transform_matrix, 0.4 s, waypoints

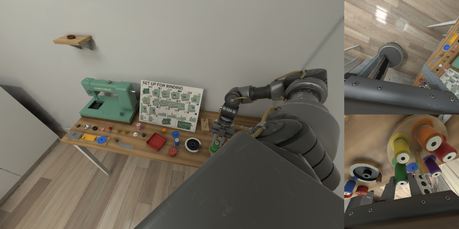R 247 -490 87, -19 40 -90, -90 -43 0, 30. L 380 280 481, 0 0 -100, 78 -62 0, 110. Base. Camera 112 -50 741, 53 -43 -73, -63 -78 0
right matrix: 0.385 -0.903 -0.190 0.247 -0.812 -0.429 0.396 -0.490 -0.440 0.002 -0.898 0.087; gripper: 0.030
left matrix: 0.620 0.784 0.001 0.380 0.784 -0.620 -0.001 0.280 0.000 0.001 -1.000 0.481; gripper: 0.110
base: 0.000 0.000 0.000

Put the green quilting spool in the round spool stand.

right matrix: 0.385 -0.903 -0.190 0.247 -0.812 -0.429 0.396 -0.490 -0.439 0.002 -0.898 0.077; gripper: 0.021
